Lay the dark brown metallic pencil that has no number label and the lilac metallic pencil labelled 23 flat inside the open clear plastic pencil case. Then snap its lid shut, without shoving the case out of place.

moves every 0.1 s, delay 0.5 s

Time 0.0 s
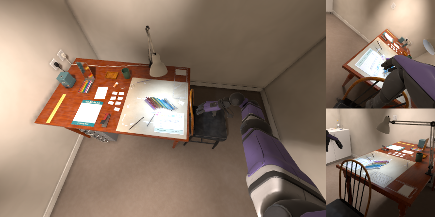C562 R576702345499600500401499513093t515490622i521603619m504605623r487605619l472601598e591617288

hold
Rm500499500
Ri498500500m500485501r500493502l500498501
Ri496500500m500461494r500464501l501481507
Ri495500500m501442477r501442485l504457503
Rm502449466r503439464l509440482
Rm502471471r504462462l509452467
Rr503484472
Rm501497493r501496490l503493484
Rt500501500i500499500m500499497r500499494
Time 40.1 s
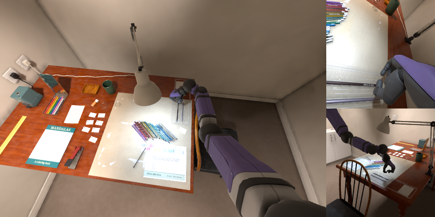C562 R525701369523596487421526556001t518533604i518562605m506536587r491531578l482532570e552629288

R498498516503515502500
R498499512502513502500
R498499509502510501500
R500499505501505500500
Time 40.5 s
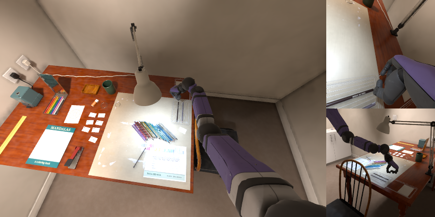C562 R523699377514598485439521576001t518533604i518562605m506536587r491531578l482532570e550629288

hold
hold
hold
B500499500
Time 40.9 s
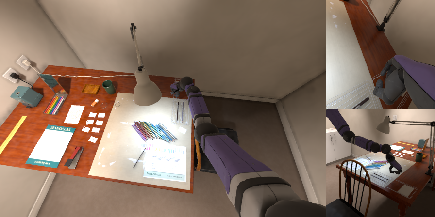C562 R522699383507599486457516589001t518533604i518562605m506536587r491531578l482532570e547628288

B500491500
B501477500
B501461500
B501450500
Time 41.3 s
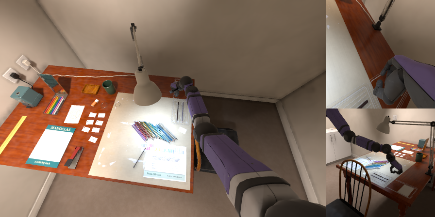C562 R522698385506599486461515591001t518533604i518562605m506536587r491531578l482532570e546628288

B501443500
B501443500
B501449501
B501460501
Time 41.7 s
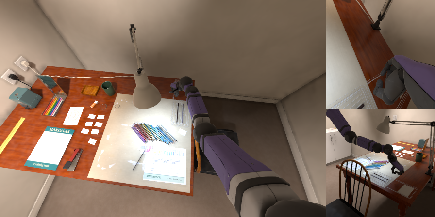C562 R522699384506599486461515591001t518533604i518562605m506536587r491531578l482532570e546628286

B500475500
R500501498
hold
hold
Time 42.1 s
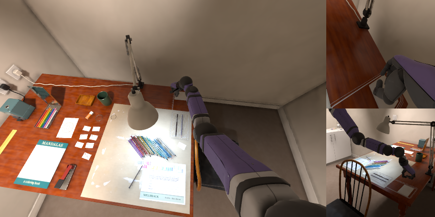C562 R522698385507599486461515591001t518533604i518562605m506536587r491531578l482532570e546628285

hold
hold
hold
R503501502501503500500
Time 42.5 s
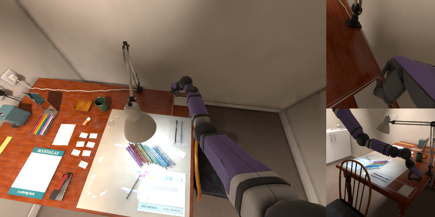C562 R522698385507599486461515591001t518533604i518562605m506536587r491531578l482532570e546628288

R506502505501506500500
R508503507502510500500
R510503510503512500500
R513505510503514500500
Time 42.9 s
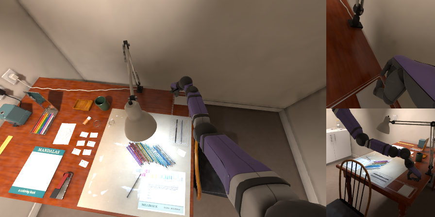C562 R522698385507599486461515591001t518533604i518562605m506536587r491531578l482532570e546628288

R515505511503516500500
R514506511504517500500
R513508509504516499500
R513508507504514499500
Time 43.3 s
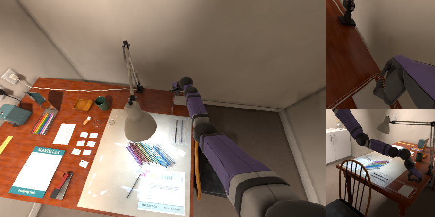C562 R525699387505599488471513595001t518533604i518562605m506536587r491531578l482532570e546628288

R511507505503512499500
R508507503502509499500
R505505502502506499500
R503503501
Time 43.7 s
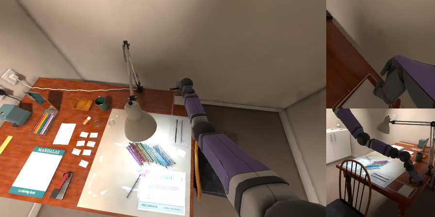C562 R530702392502600492493509599001t518533604i518562605m506536587r491531578l482532570e544628289

R501501500500501500500
hold
hold
R500501499
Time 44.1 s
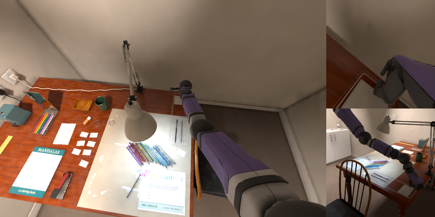C562 R535705394502600495509505599001t518533604i518562605m506536587r491531578l482532570e542626291

R500505500e500505499
R500509500e500510500
R500511500e500512499
R500507500e500508499
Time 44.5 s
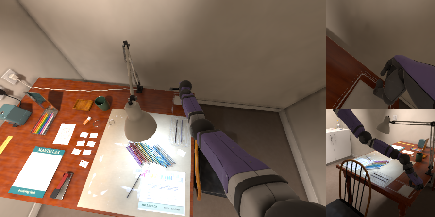C562 R535705394502600496511504599001t518533604i518562605m506536587r491531578l482532570e542625291

hold
hold
hold
hold
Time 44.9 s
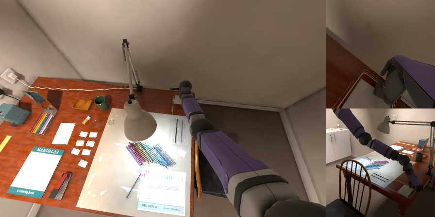C562 R535705394502600495511504599001t518533604i518562605m506536587r491531578l482532570e542625291

Rt500498500i500501500
R499501501t500497500i499503500
R498503502
R498504502501500500500
R499505501
R499506500
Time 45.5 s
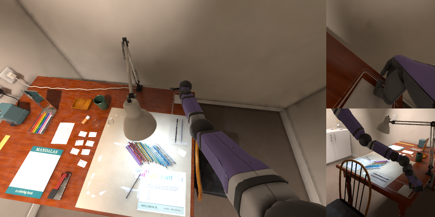C562 R535705394502600496511504599001t518533604i518562605m506536587r491531578l482532570e542626291

R499505501
R500504500
R501505499
R501506500
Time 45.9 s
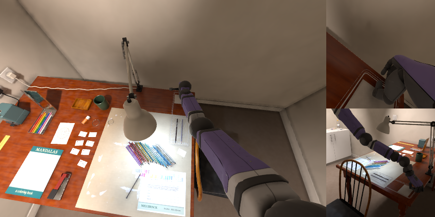C562 R534706395502600496511503599005t518531604i518565605m506536587r491531578l482532570e542624292

R500505501
R500505500
R500499499i500501501
hold
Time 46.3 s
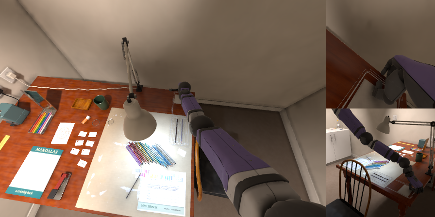C562 R534709395502600496511503599005t518531604i518565605m506536587r491531578l482532570e541623293

hold
hold
hold
hold
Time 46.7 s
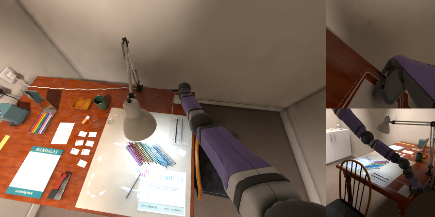C562 R534710395502600497511503599004t518531604i518564604m506536587r491531578l482532570e541621295

Rt500505500i500495499
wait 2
Rt500502500i501496499
Ri501496499
Rt500502500i501496499
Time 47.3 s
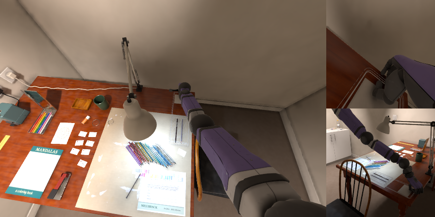C562 R534710395502600496511503599005t518531604i518565605m506536587r491531578l482532570e541622294

Rt500503500i500496499
R499501500t500504500i500496500
Rt500500499i500499500
R500502499t500501498i500499499m500499497r500499496l501500498
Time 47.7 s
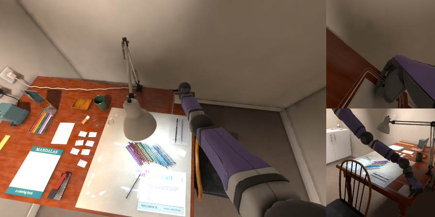C562 R534710395502600496511503599000t518536604i519559604m506536587r491531578l482532570e541622294

Rm500498496l502499496
R500501499t501504499i501498499m500498496r500499496
Rt500503499m500498496r500499496l501499496
Rm500499496r500499496
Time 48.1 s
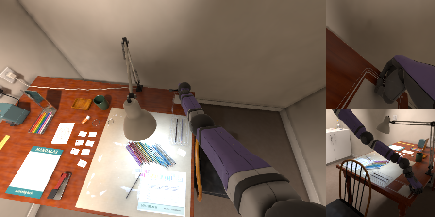C562 R534710395502600496511503599000t517537605i519555603m506536587r491531578l482532570e541622294

R500502499m500499496r500499496l501500498
Rr500499496l501500498
Rm500500497
hold
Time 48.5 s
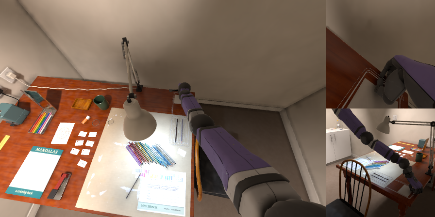C562 R534710395502600496511503599000t518538604i520555603m506534583r491530575l483531566e541622294

hold
R500495500502500499500
R500489499505500499500t500502499m500500501r500501499l500501501
R499484497508500499500l500501502
R499478496511500498500m500500502r500501500
R499472495514500498500m500501502r500500501l501500503
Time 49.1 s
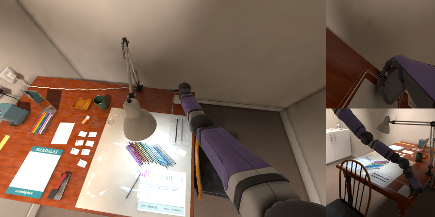C562 R534710395502600497511503599000t518538604i520555603m507533577r492529570l483530562e541622294

R499468492516500498500m500501502
R499465489518500498500m500501502r500500501
R497464486519500498500m500500502l500501502
R497465483519500497500i499499500
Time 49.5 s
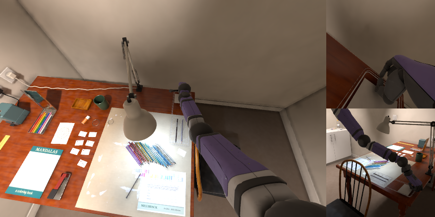C562 R534705395504600505511495599000t517538604i520555603m507533578r492530571l482531563e541628288

R498466480519500497500
R497467477519499497500
R497469475520500498500
R496473475519500498500m500500501r499500500
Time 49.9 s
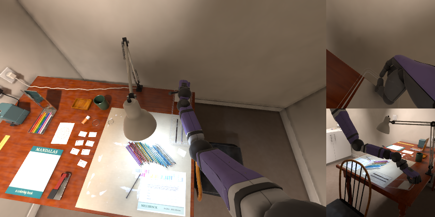C562 R534690392506596529511471595000t517538604i520555603m507534580r492530573l483531565e542639272

R496476474518500498500
R497479474517500498500l501500501
R497482474516500498500
R497485476514500498500
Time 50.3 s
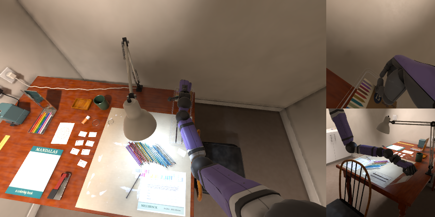C562 R533676384509584553509446584000t517538604i519555603m507534581r492530573l482532566e544646255

R496488477513500498500
R496489477512500498500
R496491476511500499500
R497492477510500499500
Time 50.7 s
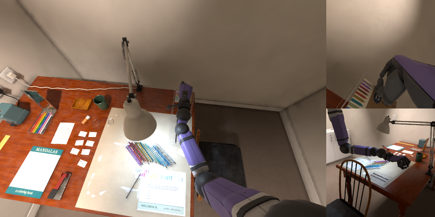C562 R532665373511568573507427567000t517538604i519555603m507534582r491530574l482532566e547649240

R497494479509500499500
R498495479507500499500
R497496479506500499500
R497497479505500499500
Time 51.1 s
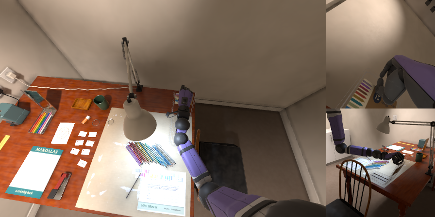C562 R531659364512553584505415553000t517538604i519555603m507534582r491530574l482531566e551650231

R497497481504500500500t500501500
R498498481503500500500
R498499482503500499500
R498499487i500498499
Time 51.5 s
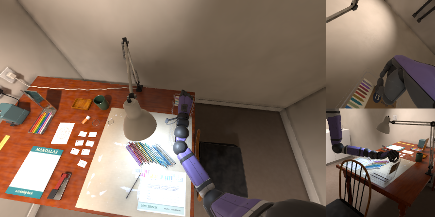C562 R530656355513542590504409542000t517539604i519555603m507534582r491530574l482531566e554650224

R499500494501500500500
hold
hold
hold
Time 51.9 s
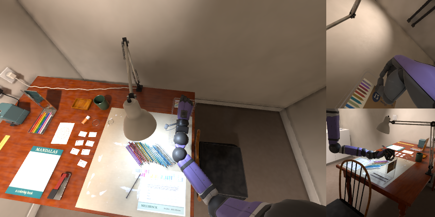C562 R529654346513537592504407537000t517540603i519555603m507534582r491530574l482531566e558650220

R500500502 B500501500
R501500504 B500504500
R501500506 B500506500
R501500507 B500508500
R501500510 B500510500
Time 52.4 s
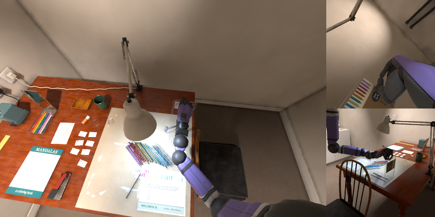C562 R528654344513536593503407536000t517540604i519554603m507534582r491530574l482531566e560649218

R501500511 B500511500
R502500512 B500513500
R502500514 B499514500
R502500515 B499515500
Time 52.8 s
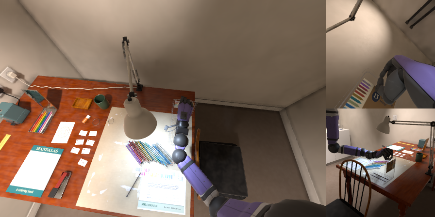C562 R529654346513536593503407536000t517540604i519554603m507534582r491530574l482531566e559650219

R502500516t500501500 B500516500
R501500516 B500516500
R502500515 B500516500
R503500516 B500516500
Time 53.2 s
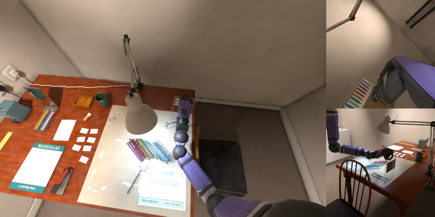C562 R529654351513536593503407536000t517540604i519554603m507534582r491530574l482531566e557650222

R502500515 B500516500
R503500514 B500515500
R501500513 B499513500
R501500512 B499512500
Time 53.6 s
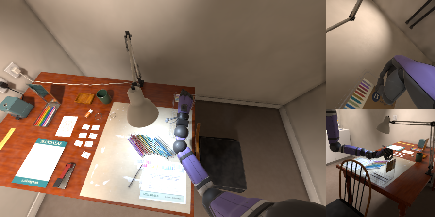C562 R530654357513536593503407536000t517540604i519554603m507534582r491530574l482531566e553650226

R502500510 B500510500
R500500508 B500509500
R501500507 B500506500
R501500504 B500504500
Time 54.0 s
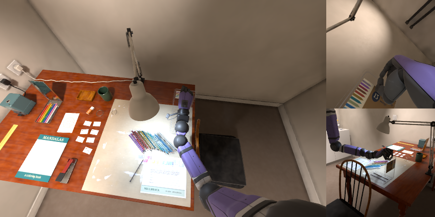C562 R531654364513536593504407536000t517540604i519554603m507534582r491530574l482531566e551650231

hold
hold
hold
hold
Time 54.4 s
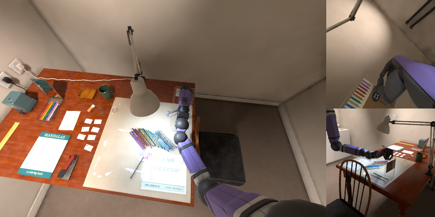C562 R531654368513536593503407536000t517540604i519554603m507534582r491530574l482531566e549650234

R500500498497500500500
R500499495495500501500t500496504i499502505m500501501r501500500l500500502
R500499494494499501500t500482513i497517516m500501502r500501502l500501502
R500500496494499501500t499468517i495534518m500501503r500501503l500501502
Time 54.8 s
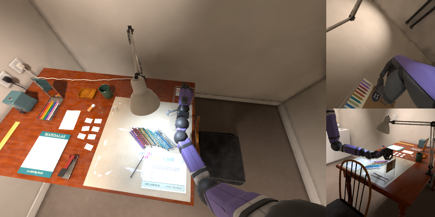C562 R531654369513536592504407536000t517540604i519554603m507534582r491530574l482531566e549650235

R500499498494500501500t500471513i497533511m500501503l500501502
R500499499494500501500t500479506m500501503r500500502l500501502
R501500499494500501500i500508499
R501500500494499500500
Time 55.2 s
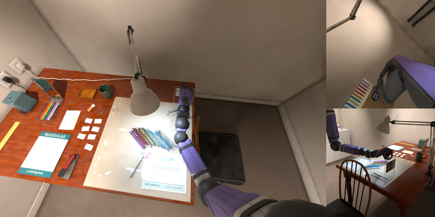C562 R531654367512540591504408540000t517538606i519556606m507534583r492530574l482531567e550650233

R500500502493499500500t498498500l500500502
R500501504493500501500
R500502506494500501500l500500501
R501504507494499501500t499500500
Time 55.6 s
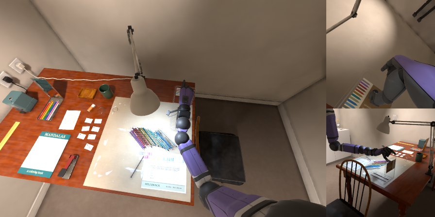C562 R531654366511548587505412548043t517505622i515591622m507536586r491531578l482533569e551650231

R501505508493499501500
R501505507493500501500
R500505505494500500500
R500507501496500500500
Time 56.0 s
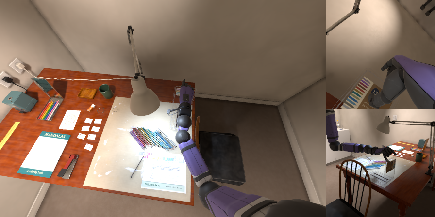C562 R531655367510557582505418556047t516502622i515592621m507536587r491531578l482533570e551650232

R499509498
R498511495
R499510493
R499508489
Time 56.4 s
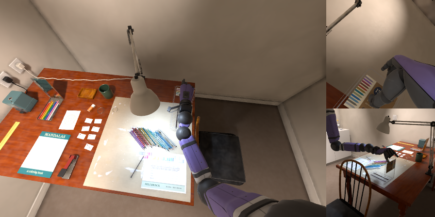C562 R532657370509564576506423564047t515502622i515592621m507536587r491531578l482533570e550650234

R497505479
R496503470
R496502467
R496501470m499501500
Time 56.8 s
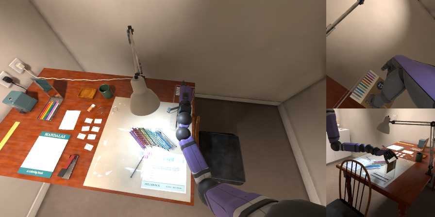C562 R531661369509566575506425566047t515502622i515592621m507536587r491531578l482533570e550650234

R496501472i501498501
R496501471
R495501467i500500501
R495501465
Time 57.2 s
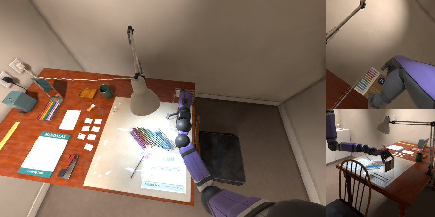C562 R530663359509566575506425566047t515502622i515594621m507536587r491531578l482533570e552650228

R495503466
R496504470
R497505477
R498507482501501500500
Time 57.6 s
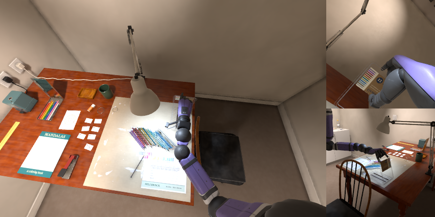C562 R529663346509566575506425566047t515502622i516592622m506537587r491531578l482533570e558650219

R498509487502503500500
R498511489503503500500
R498513491503504500500
R498516491503504499500
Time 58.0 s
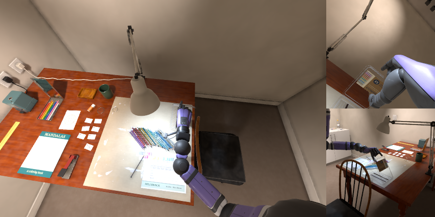C562 R527664333509566575505425566047t515502622i515592622m506537587r491531578l482533570e567648213

R498517492501503499500
R499519492498501500500
R499525492494500501500
R499529493492499501500
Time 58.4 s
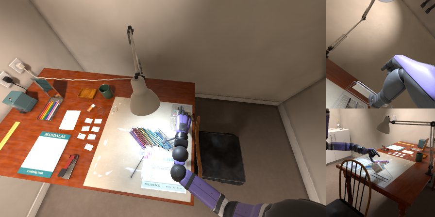C562 R527668327512563577508422563047t515502622i515592622m506537587r491531578l482533570e571647215

R499528494491498501500
R499526495491498501500
R499522497491498502500
R499517499492498502500
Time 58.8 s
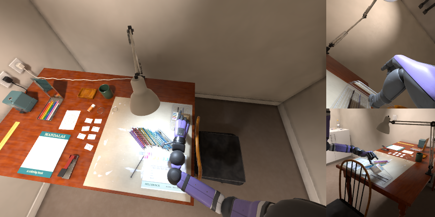C562 R526676324514563576509422562047t515502622i515592622m506537587r491531578l482533570e570648219

R500510496494499501500
R499504493496499500500
R498502488
R498501484
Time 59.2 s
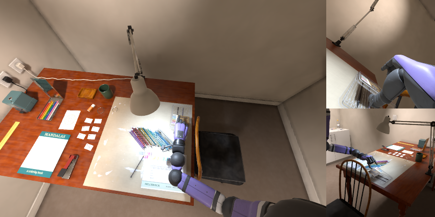C562 R526688321512572568509431572047t515502622i515592622m506537587r491531578l482533570e571648219

R498500489
R499500496
hold
hold
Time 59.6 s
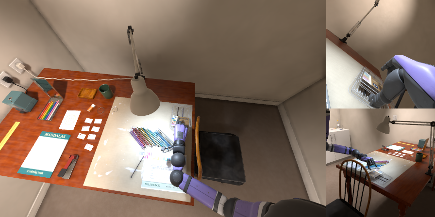C562 R525692319510577563508437577047t515502622i515592622m506537587r491531578l482533570e572648218

R501496502
R502493505
R505494510
R507498514501501500500
R508502515
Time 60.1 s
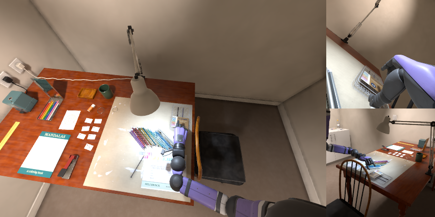C562 R525692315510577563508437577047t515502622i515592622m506537587r491531578l482533570e574647220

R506505513
R505507508501500500500
R502509504
R500511501
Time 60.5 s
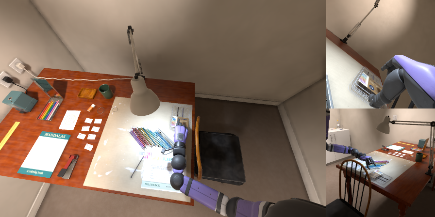C562 R526690317510578562508437577047t515502622i515592622m506537587r491531578l482533570e574647218

R500512500
R500512500t501495500
R501513500t501493500
R500512500t501491500
